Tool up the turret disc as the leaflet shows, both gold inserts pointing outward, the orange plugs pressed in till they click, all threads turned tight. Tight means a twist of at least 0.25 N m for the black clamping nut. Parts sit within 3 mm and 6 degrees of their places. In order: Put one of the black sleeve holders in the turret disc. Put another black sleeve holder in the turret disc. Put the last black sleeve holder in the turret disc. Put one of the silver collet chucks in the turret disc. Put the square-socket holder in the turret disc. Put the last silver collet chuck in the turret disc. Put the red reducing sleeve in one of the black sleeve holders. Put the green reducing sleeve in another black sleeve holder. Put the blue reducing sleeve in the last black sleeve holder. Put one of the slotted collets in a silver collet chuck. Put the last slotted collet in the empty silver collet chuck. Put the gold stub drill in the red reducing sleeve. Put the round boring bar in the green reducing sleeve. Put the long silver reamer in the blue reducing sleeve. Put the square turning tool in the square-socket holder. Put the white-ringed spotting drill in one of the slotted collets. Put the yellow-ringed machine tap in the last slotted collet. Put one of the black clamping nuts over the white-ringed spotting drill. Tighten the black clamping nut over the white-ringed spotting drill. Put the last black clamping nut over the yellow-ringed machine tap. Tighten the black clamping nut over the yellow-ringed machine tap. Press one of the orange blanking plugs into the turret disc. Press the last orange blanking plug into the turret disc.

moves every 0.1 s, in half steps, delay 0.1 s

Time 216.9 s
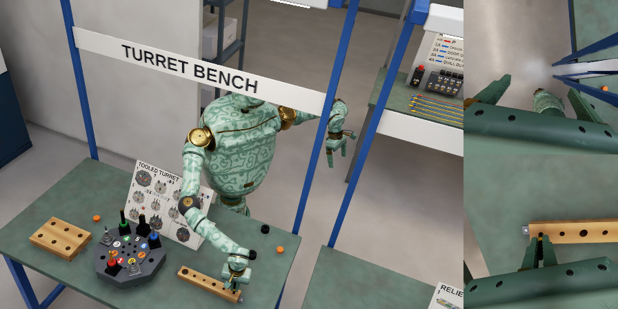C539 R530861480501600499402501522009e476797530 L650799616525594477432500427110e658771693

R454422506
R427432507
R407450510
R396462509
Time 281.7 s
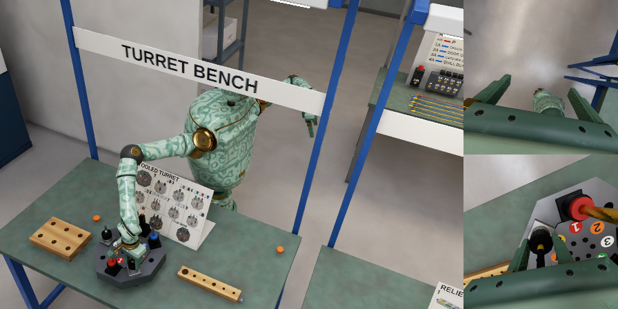C539 R426847490499600499428500569042e420755554 L631799678532594489468500405110e608771752

R503496499499614502500
R503496499497614501500e515484488
R503496499498614499500
R501496498498614499500
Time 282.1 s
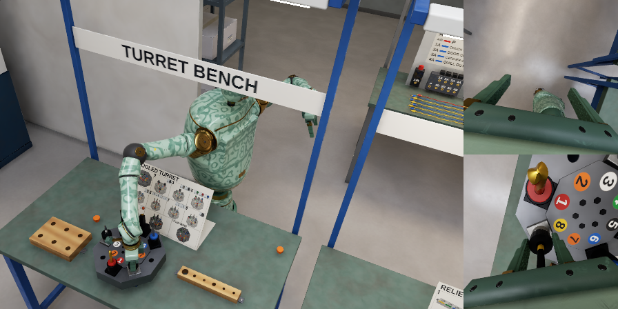C539 R426847491498600501502499600042e424751551 L631799678532594489468500405110e608771752

R502496496498604499500
R504496497497568501500
R504496497497526501500
hold
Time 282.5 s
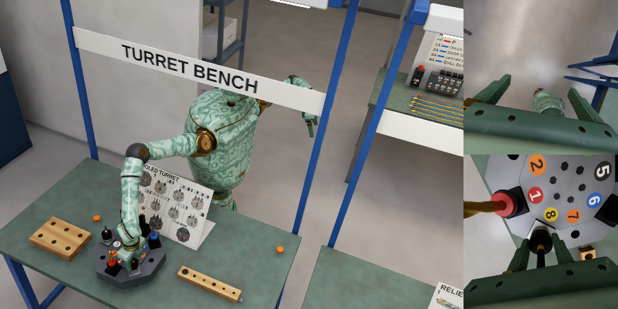C539 R426847491498600502550499586042e427749548 L631799678532594489468500405110e608771752

R501496498
R500498500500500500500
hold
hold
hold
R500498500500500500500
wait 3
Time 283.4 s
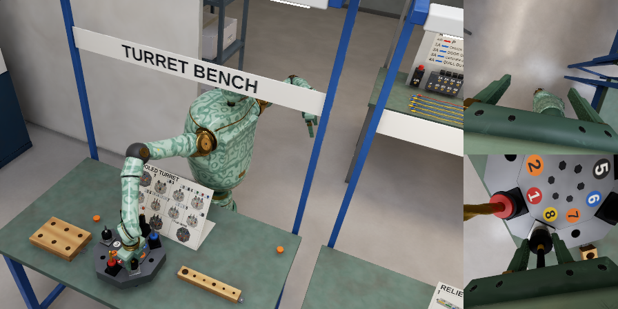C539 R426847491499600502551499586042e427749548 L632799678532594489468500405110e608771752

R500498500500492500510
R501498498498452499500
R501498498500410500500
R500498500500388500500
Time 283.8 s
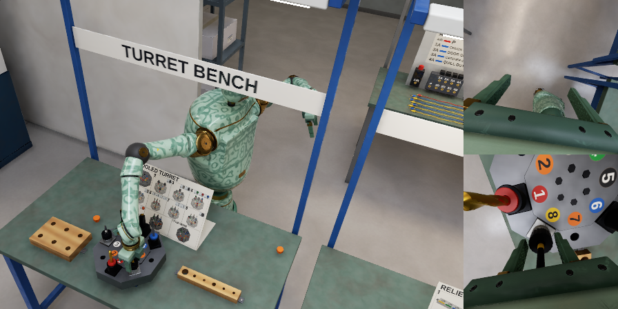C539 R426847490498600501521499598052e425750550 L632799678532594489468500405110e608771752

R500500500500386500500
R500500500502386501500
R500500500502386501500
R499500502503386499500e480526517
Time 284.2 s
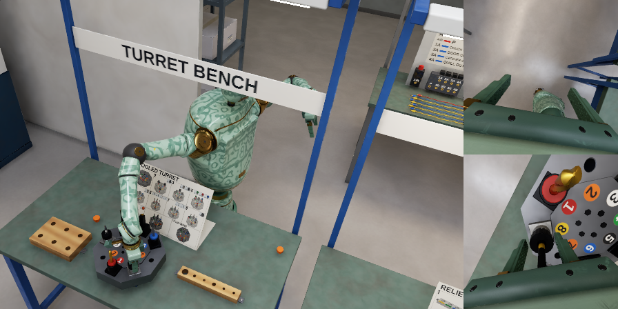C539 R426847490498600499442500582052e421753553 L632799678532594489468500405110e608771752

R499500502503386499500
R499500502502386501500
R500500500500386500500
R500500500502386501500
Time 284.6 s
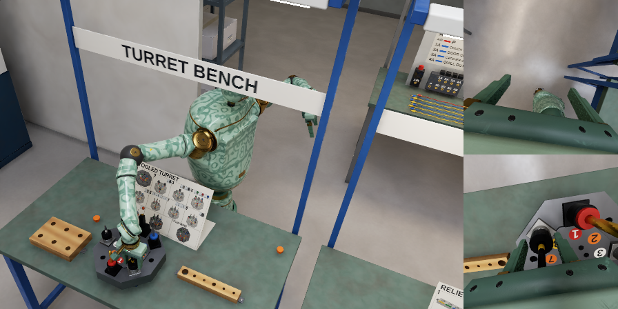C539 R426846490500600498401500512052e418758556 L632799678532594489468500405110e608771752

R499500502502386501500e486526513
R499500502502386501500
R499500502503386499500
R500500500502386501500e493528505
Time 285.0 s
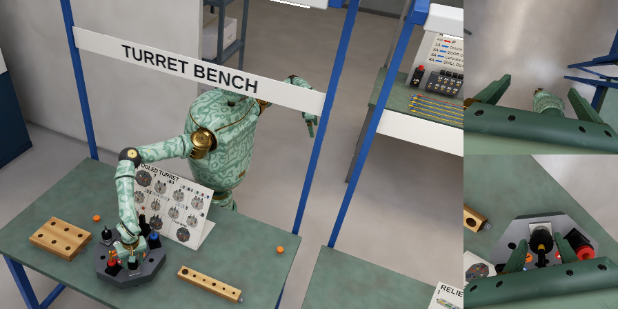C539 R426846490501600499424500435052e416763558 L632799678532594489468500405110e608771752

R502500501502386501500
R502500501502386501500
R499500502502386501500
R500502500500386500500e495526506
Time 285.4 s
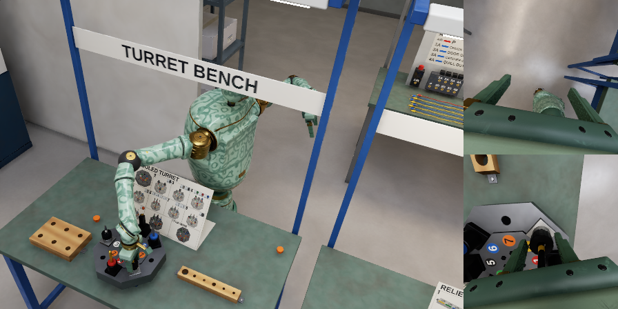C539 R426846490501600500496500400052e415768559 L632799678532594489468500405110e608771752

R500502500500386500500
R500500500500386500500
R499500502500386500500e495528509
R500500500500386500500
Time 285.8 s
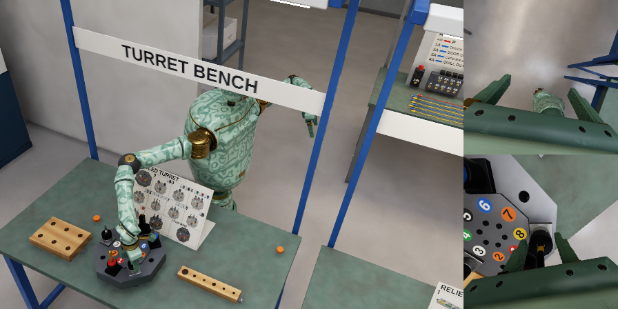C539 R426847490501600500571499429052e414773560 L632799678532594489468500405110e608771752

R500500500499386502500
R499500502499386502500e497524505
R499500502500394500500
R500500500500432500500
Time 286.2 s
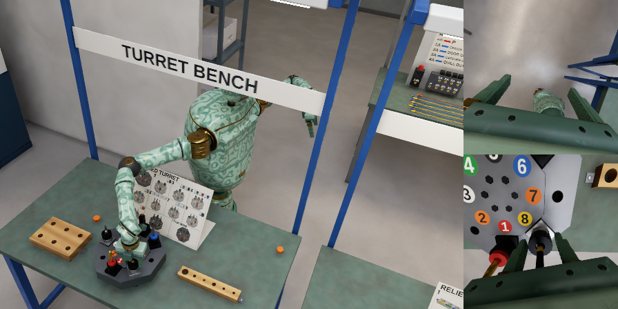C539 R426846490501600500600499503052e413779561 L632799678532594489468500405110e608771752

R500500500500474500500
hold
hold
R500498500500546500460
